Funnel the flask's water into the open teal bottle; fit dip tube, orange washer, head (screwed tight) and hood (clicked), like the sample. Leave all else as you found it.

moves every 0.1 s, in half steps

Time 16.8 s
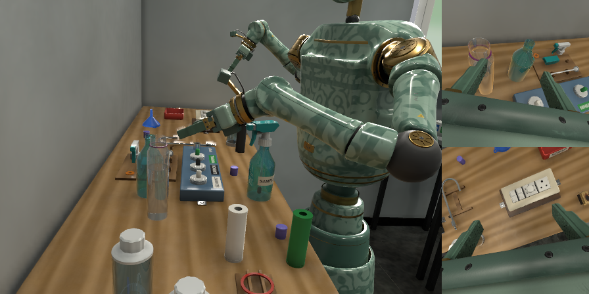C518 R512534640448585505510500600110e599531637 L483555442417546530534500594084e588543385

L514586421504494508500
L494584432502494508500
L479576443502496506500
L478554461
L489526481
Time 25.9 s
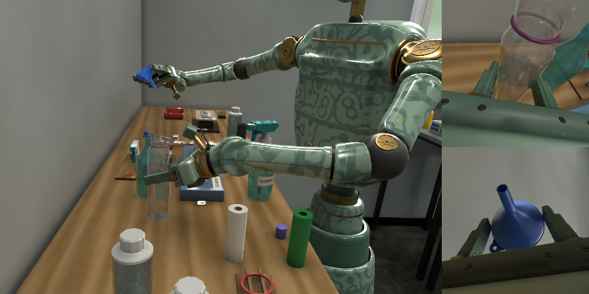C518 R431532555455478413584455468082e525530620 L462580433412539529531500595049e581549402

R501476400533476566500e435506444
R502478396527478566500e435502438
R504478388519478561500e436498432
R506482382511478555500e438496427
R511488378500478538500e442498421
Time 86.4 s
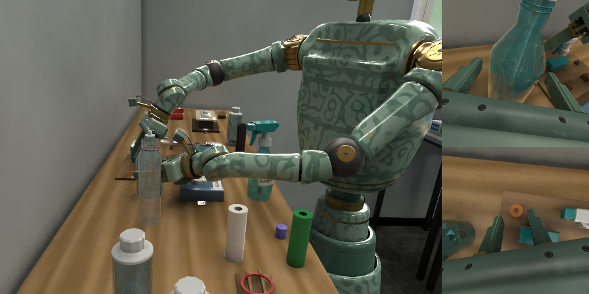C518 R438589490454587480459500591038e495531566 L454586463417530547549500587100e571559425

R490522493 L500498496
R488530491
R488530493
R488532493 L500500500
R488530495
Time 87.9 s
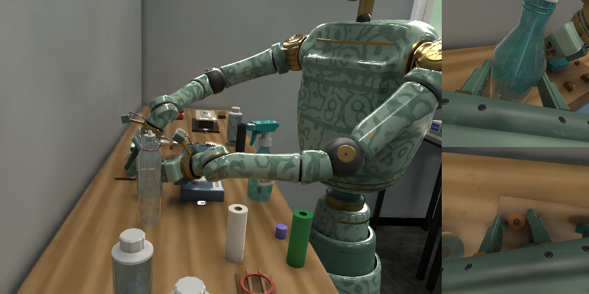C518 R433601488454587480459500591030e496537559 L454586462416529547549500587070e571559426

hold
hold
hold
hold
R500480500
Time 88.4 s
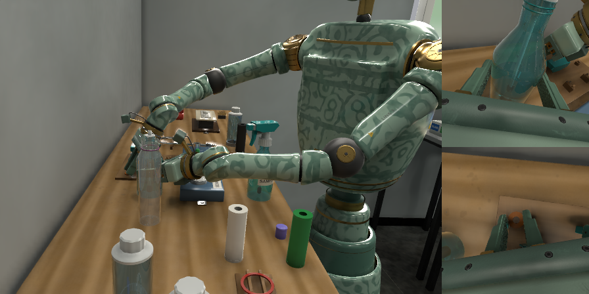C518 R433601488454587480459500591024e496537559 L454586462416529547549500587070e571559426

R500458498
R504430494
R515410489500498500500
R521396485500496500500
R529390480500494500500
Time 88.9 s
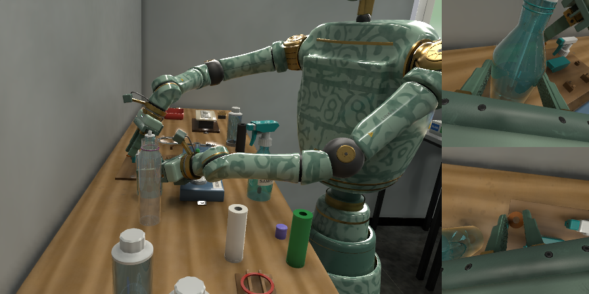C518 R436582486454586479458500591024e493528562 L454586462416529547549500587070e571559426

R535390474502490500500
R544394468502488498500
R554400461500486498500
R562408455500484498500
R567432448500480500500
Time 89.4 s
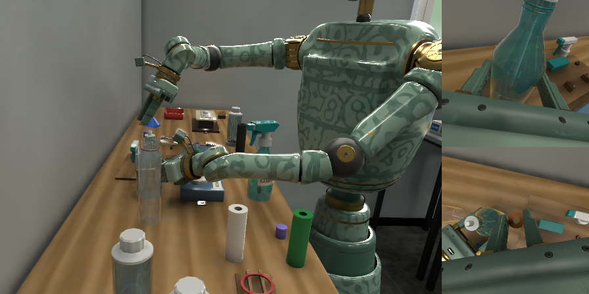C518 R448556477457587475448500586024e491516561 L454586462416529547549500587070e571559426

R567460440500480500500
R555498441500484500500
R537526450500488500500
R520528471
hold
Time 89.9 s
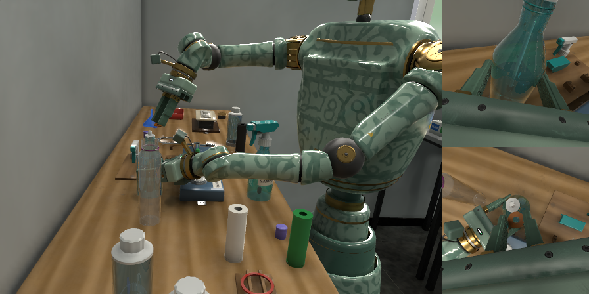C518 R460555464460587470438499579024e490516552 L454586462416529547549500587070e571559425

hold
hold
hold
R492500494
R483498487
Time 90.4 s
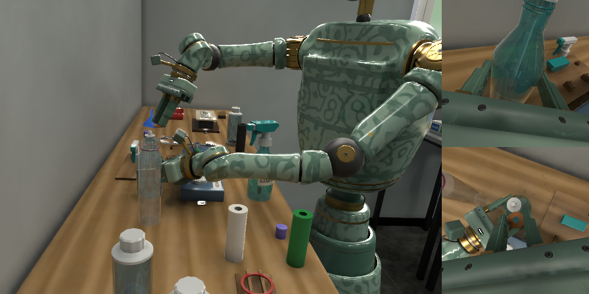C518 R459555464460587470438499579024e490516552 L454586462416529547549500587070e571559426

R479500483
R479502483
R483508487
R491514489
R496516496
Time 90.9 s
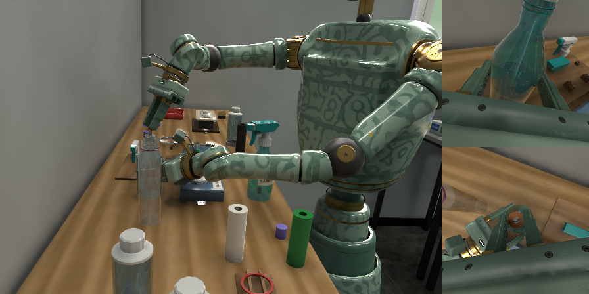C518 R455557460461587470438500579024e490517547 L454586462416529547549501587070e571559426

R500514500
R502512500
R502510500
R500506500
hold
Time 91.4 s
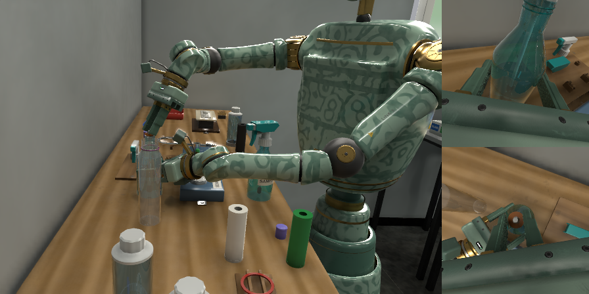C518 R455560460461587469438499579024e490519547 L454586462416529547549501587070e571559426

hold
hold
R502500500500500500516
hold
hold
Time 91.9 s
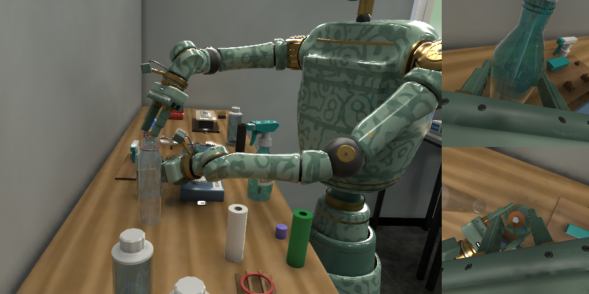C518 R455560460461587470438499579040e490519547 L454586462416529547549501587070e571559426

hold
hold
R500498500
R500488500
R500468500
